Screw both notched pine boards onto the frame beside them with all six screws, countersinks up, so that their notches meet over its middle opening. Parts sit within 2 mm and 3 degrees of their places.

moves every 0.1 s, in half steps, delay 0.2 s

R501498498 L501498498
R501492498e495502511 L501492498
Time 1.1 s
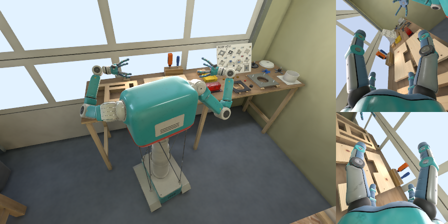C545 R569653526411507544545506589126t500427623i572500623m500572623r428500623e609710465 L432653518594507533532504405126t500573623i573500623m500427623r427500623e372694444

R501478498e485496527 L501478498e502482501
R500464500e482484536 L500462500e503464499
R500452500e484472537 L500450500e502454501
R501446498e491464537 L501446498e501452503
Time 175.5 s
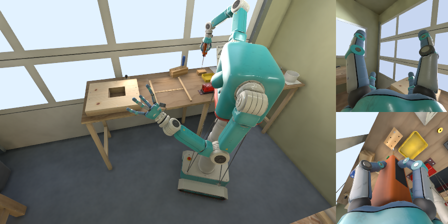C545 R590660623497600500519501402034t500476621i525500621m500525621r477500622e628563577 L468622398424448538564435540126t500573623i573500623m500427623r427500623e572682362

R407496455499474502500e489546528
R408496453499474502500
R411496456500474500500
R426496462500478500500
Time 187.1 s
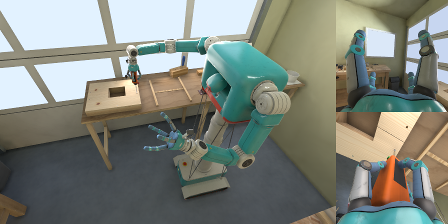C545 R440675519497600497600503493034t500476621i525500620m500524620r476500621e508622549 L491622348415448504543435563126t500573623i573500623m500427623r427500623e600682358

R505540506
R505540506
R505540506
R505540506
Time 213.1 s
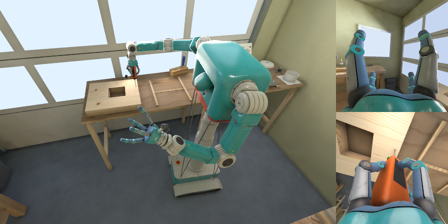C545 R434677541497600498597503477034t500476621i525500620m500524620r476500621e506626563 L467622356415448510547435560126t500573623i573500623m500427623r427500623e577682358

hold
R505538506
R505540506
hold
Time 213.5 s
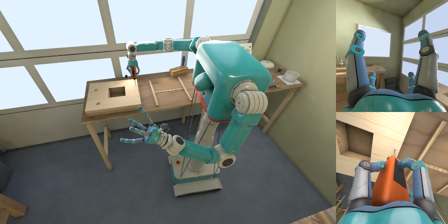C545 R434677541497600498597503478034t500476621i525500620m500524620r476500621e506626563 L467622356415448510547435560126t500573623i573500623m500427623r427500623e577682358

R503540503
hold
R505540504
hold
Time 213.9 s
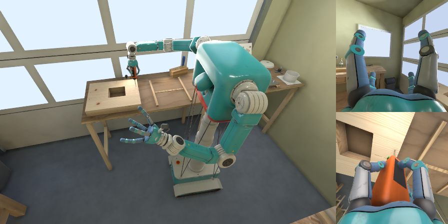C545 R434677541496600498597503478034t500476621i525500620m500524620r476500621e506626563 L467622356415448510547435560126t500573623i573500623m500427623r427500623e577682358

R505540506
hold
R505540504
R505542504
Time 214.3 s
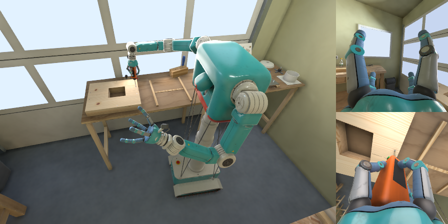C545 R434678541496600498598503478034t500476621i525500620m500524620r476500621e506626563 L467622356415448510547435560126t500573623i573500623m500427623r427500623e577682358

hold
hold
hold
hold
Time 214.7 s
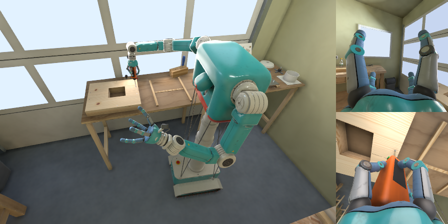C545 R434678541496600498598503478034t500476621i525500620m500524620r476500621e506626563 L467622356415448510547435560126t500573623i573500623m500427623r427500623e577682358

hold
R505522504
R505500504501504498500
R505472506
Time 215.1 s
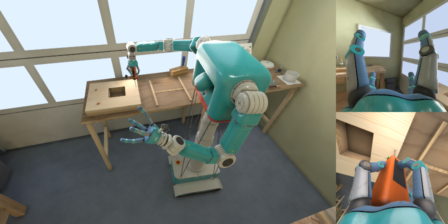C545 R434678541496600498598503478034t500476621i525500620m500524620r476500621e506626563 L467622356415448510547435560126t500573623i573500623m500427623r427500623e577682358

R510444509
R528438523499508504500i458500469m500459469
R548460542499514502500
R562482563500520500500
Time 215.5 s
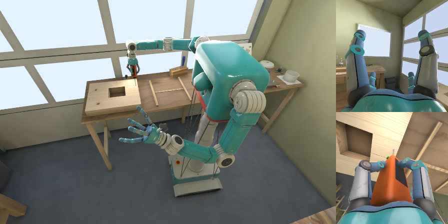C545 R435672543498600498597502477035t500476622i525500621m500525621r477500622e507623565 L466622357415448510547435560126t500573623i573500623m500427623r427500623e576682358

R570490572498524499500
R576494574498524499500
R577494570501524498500
R579494570501526498500
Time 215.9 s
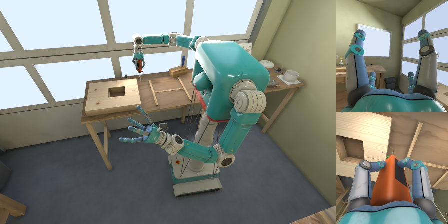C545 R447668555496600498593503464035t500476622i525500621m500525621r477500622e519618578 L466622357415448510547435560126t500573623i573500623m500427623r427500623e576682358

R579496569500526500500
R580496565500526500500e580436531
R582496561498528499500e572414518
R582496561499528497500e552366495
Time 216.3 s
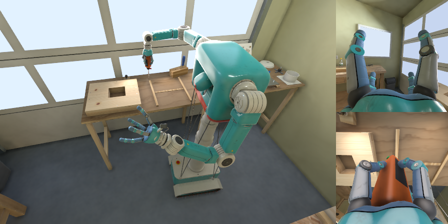C545 R464668570496600499585502447035t500476622i525500621m500525621r477500622e537608588 L466622357415448510547435560126t500573623i573500623m500427623r427500623e576682358

R584496561501528498500e522330463
R582494561503528499500e503346444
R579492564502530501500e501392450
R581494569499532502500e507430463
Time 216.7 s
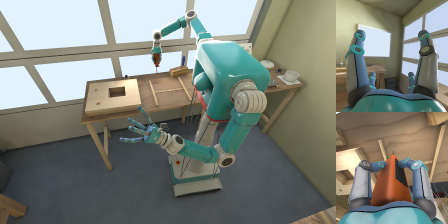C545 R482668584497600499572501430035t500476622i525500621m500525621r477500622e548581587 L466622357415448510547435560126t500573623i573500623m500427623r427500623e577682358

R581494569499532502500
R582494567502532501500
R582492567503532499500
R580494567501530498500i458500468m500458468
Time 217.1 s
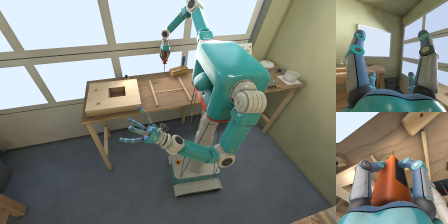C545 R499668598496600500554502416034t500476622i525500621m500525621r477500622e550564578 L466622357415448510547435560126t500573623i573500623m500427623r427500623e577682358

R577496568501530498500
R571502560500526500500
R559506547500522500500
R535512530501514498500
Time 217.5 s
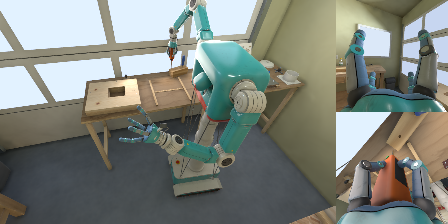C545 R517667613497600501532502405034t500476622i525500621m500525621r477500622e554561577 L466622357415448510547435560126t500573623i573500623m500427623r427500623e576682358

R515514513
R505508504
hold
R503496499
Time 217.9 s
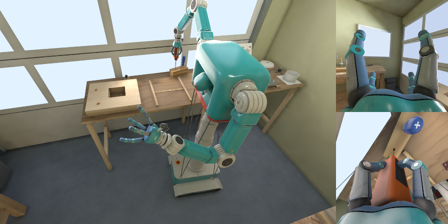C545 R525671620497600501522502402034t500476622i525500621m500525621r477500622e556563579 L466622357415448510547435560126t500573623i573500623m500427623r427500623e577682358

hold
hold
hold
R499496497499502502500
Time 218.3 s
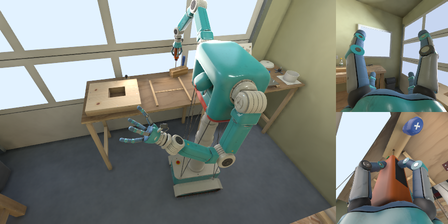C545 R525671620497600501522502403034t500476622i525500621m500525621r477500622e556564579 L466622357415448510547435560126t500573623i573500623m500427623r427500623e577682358

hold
R500496500500500500500
R500496500
hold
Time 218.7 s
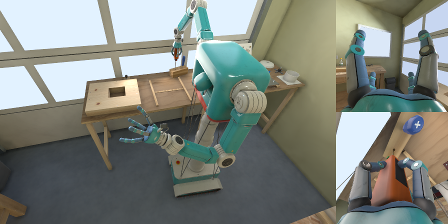C545 R525671620497600501521502402034t500476622i525500621m500525621r477500622e556564579 L466622357415448510547435560126t500573623i573500623m500427623r427500623e577682358

hold
R504502499
R505510497
R505516497
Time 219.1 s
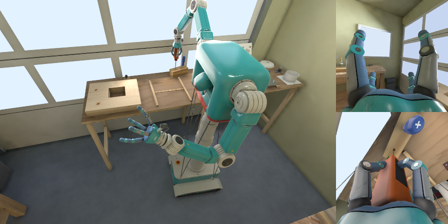C545 R525671620497600501522502402034t500476622i525500621m500525621r477500622e555564579 L466622357415448510547435560126t500573623i573500623m500427623r427500623e577682358

R503522499
R502530501
R500538500
R500542500
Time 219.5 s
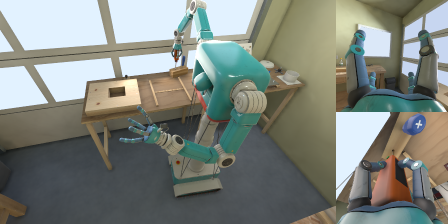C545 R525676619497600501522502402034t500476622i525500621m500525621r477500622e555566581 L466622357415448510547435560126t500573623i573500623m500427623r427500623e577682358

R500540500
R503530499t500530481i458500467m501458467r540500469
R501520498
R501508498
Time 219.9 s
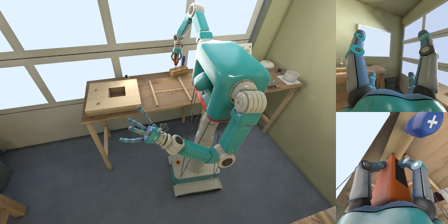C545 R525685620497600501522502402034t500476622i525500621m500525621r477500622e554573584 L466622357415448510547435560126t500573623i573500623m500427623r427500623e577682358

hold
hold
hold
R497496501
R493496502
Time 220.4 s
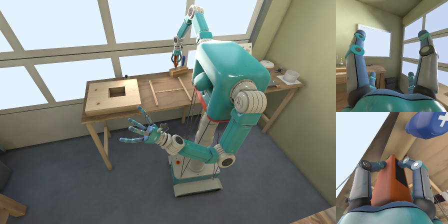C545 R525688619497600501522502402034t500476622i525500621m500524621r477500622e553575585 L466622357415448510547435560126t500573623i573500623m500427623r427500623e577682358

R491496501
R489494501499500502500
R485494502
R484496503
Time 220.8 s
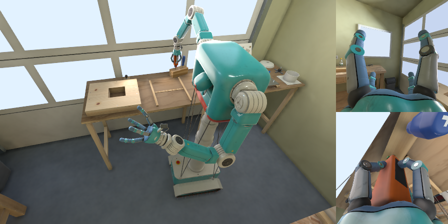C545 R525689620497600501522502402034t500476622i525500621m500524621r477500622e553576586 L467622357415448510547435560126t500573623i573500623m500427623r427500623e577682358

R487496502
R491496503
R489496503
R487496502
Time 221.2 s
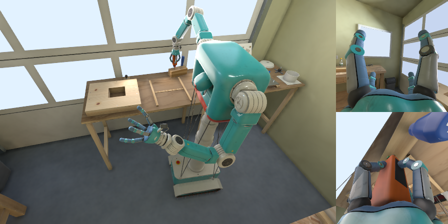C545 R522689620497600501522502402034t500476622i525500621m500525621r477500622e553577586 L466622357415448510547435560126t500573623i573500623m500427623r427500623e577682358

R487496502
R489496503
R489496501
R487496502
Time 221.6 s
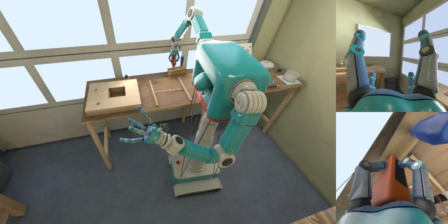C545 R519689621497600501522502402034t500476622i525500621m500524621r477500622e552578587 L466622357415448510547435560126t500573623i573500623m500427623r427500623e577682358

R487496502
R487496502
R489496503
R489496503
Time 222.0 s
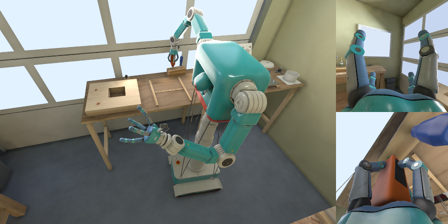C545 R517689622497600501522502402034t500476622i525500621m500524621r477500622e552580587 L466622357415448510547435560126t500573623i573500623m500427623r427500623e577682358

R487496502
R487496502
R489496503
R489496503
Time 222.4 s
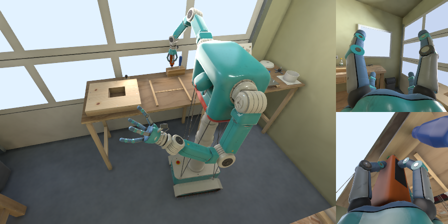C545 R515689622497600501522502402034t500476622i525500621m500524621r477500622e552581588 L467622357415448510547435560126t500573623i573500623m500427623r427500623e577682358

R489496503
R489496501i458500466m501458467r540500470
R489496501m501458467
R489496503m501458467
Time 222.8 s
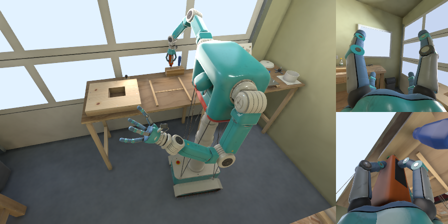C545 R512689623497600501522502402034t500476622i525500621m500524621r477500622e552583588 L466622357415448510547435560126t500573623i573500623m500427623r427500623e577682358

R489496503m501458467
R491496503m501458467
Rm501458467
Rm501458467
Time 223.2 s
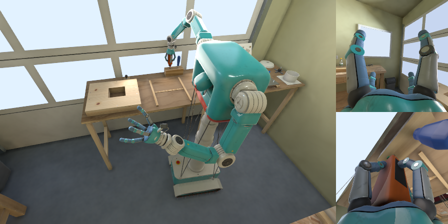C545 R510689623497600501522502402034t500476622i525500621m500524621r477500622e551584588 L466622357415448510547435560126t500573623i573500623m500427623r427500623e577682358

R498496499m501458467
Rm501458467
Rm501458467
R500496500m501458467
R503498499m501458467
Rm501458467
R504500499m501458467
R504502499m501458467
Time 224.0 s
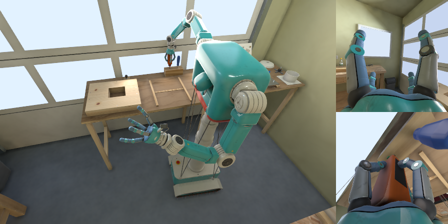C545 R510689624497600501522502402034t500476622i525500621m500524621r477500622e551584588 L466622357415448510547435560126t500573623i573500623m500427623r427500623e577682358

R503502499t500530482m501458467
Rm501458467
Rm501458467
Rm501458466
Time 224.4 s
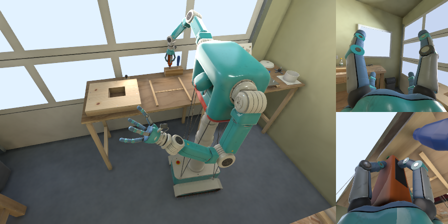C545 R510690623497600501522502402034t500476622i525500621m500524621r476500622e551585589 L466622357415448510547435560126t500573623i573500623m500427623r427500623e577682358

Rm501458466
R502498501t500524488i465500477m501465478r533500480
Rt500509497i486500495m501486495r513500496
Rt500499500i500500501m500500501r499500500
Rt500498500i502500500m500502500r498500500
Rt500497500i502500500m500503500r498500500
Rt500497499i503500499m500503499r497500499
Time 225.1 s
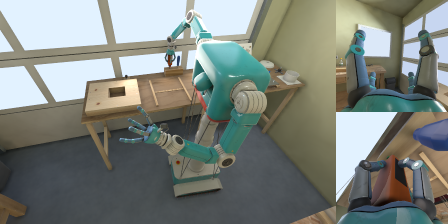C545 R510690623497600501522502402038t500474622i526500622m500526622r475500623e551585589 L466622357415448510547435560126t500573623i573500623m500427623r427500623e577682358

Rt500490500i510500500m500510500r489500500
R501498498i511500501m500509501
Rt500493501i508500501r491500501
Rt500497501m500504501
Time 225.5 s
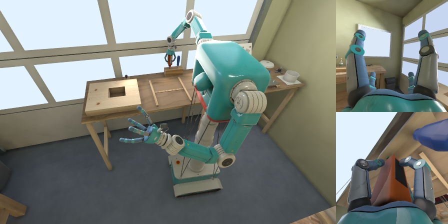C545 R510690623497600501522502402050t500468622i532500622m500532622r469500622e551585589 L466622357415448510547435560126t500573623i573500623m500427623r427500623e577682358

Ri501500501
Rt500499500
R500494500
R500484500
R500472500
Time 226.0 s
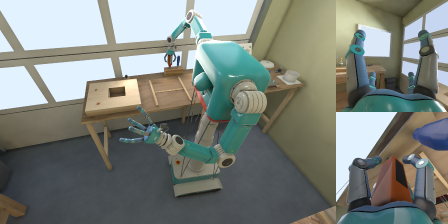C545 R510690623497600501522502402061t500463623i538500623m500537623r463500623e551585589 L466622357415448510547435560126t500573623i573500623m500427623r427500623e577682358

R500448500
R502428501
R501418498
R497422495502498501500
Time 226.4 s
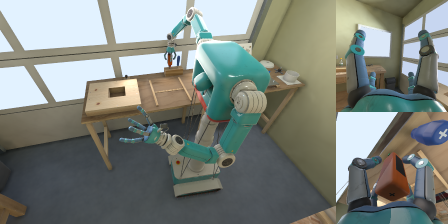C545 R510681623497600501522502402061t500462623i538500623m500537623r463500623e552580587 L466622357415448510547435560126t500573623i573500623m500427623r427500623e577682358

R485434487505494504500
R472448475510490509500
R457464457517486514500
R443476447522484517500
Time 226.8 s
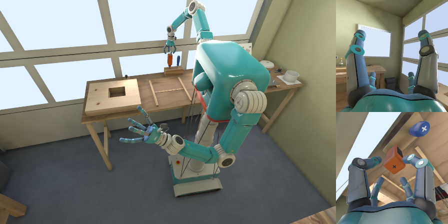C545 R508666621494600504524505403061t500462623i538500623m500537623r463500623e553568582 L466622357415448510547435560126t500573623i573500623m500427623r427500623e577682358

R438484443523482520500e487470475
R436486443523480520500
R437486441523478520500
R442488444522480517500e431464439
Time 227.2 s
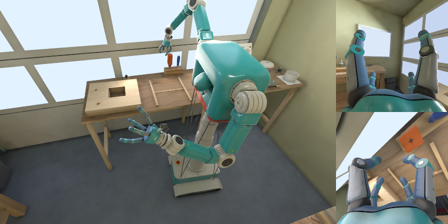C545 R495661611480596519534525410061t500462623i538500623m500537623r463500623e552560576 L466622357415448510547435560126t500573623i573500623m500427623r427500623e577682358

R457492455515486513500e433472439
R475496471506492508500e454486459
R487498481503494505500e487496488
R490496486505494506500e516506515
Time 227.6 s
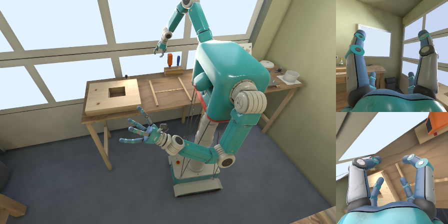C545 R484659601466590529541542419061t500462623i538500623m500537623r463500623e539553564 L466623357415448510547435560126t500573623i573500623m500427623r427500623e577682358

R487494488506496506500e528510530
R483492486506496506500
R483494486506494506500
R479494481508492507500
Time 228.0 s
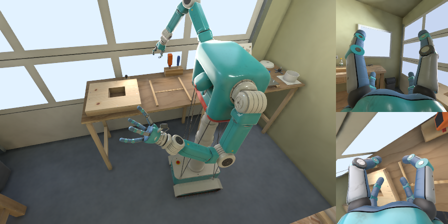C545 R481659597462587531543547423061t500462623i538500623m500537623r463500623e540553565 L467622357415448510547435560126t500573623i573500623m500427623r427500623e577682358

R472494475512490508500
R474492477512492508500
R487494488
hold
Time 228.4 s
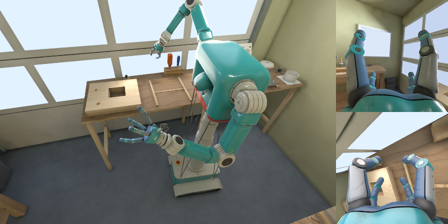C545 R475658593455582535545555429061t500462623i538500623m500537623r463500623e545557572 L466622357415448510547435560126t500573623i573500623m500427623r427500623e576682358

hold
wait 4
R501498503
hold
hold
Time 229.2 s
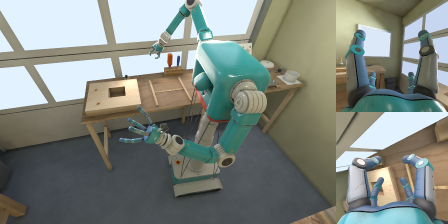C545 R474657592454581536544556430061t500462623i538500623m500537623r463500623e546559573 L466622357415448510547435560126t500573623i573500623m500427623r427500623e577682358

hold
hold
hold
hold
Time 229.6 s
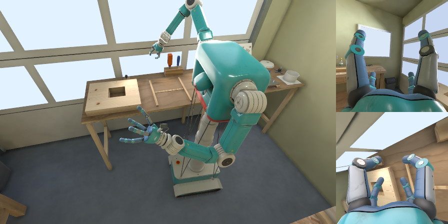C545 R474657592454581536544556430061t500462623i538500623m500537623r463500623e546559573 L466622357415448510547435560126t500573623i573500623m500427623r427500623e577682358

hold
hold
hold
hold
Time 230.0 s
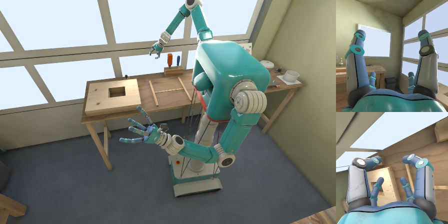C545 R474657592454581536544556430061t500462623i538500623m500537623r463500623e546559573 L466622357415448510547435560126t500573623i573500623m500427623r427500623e577682358

done
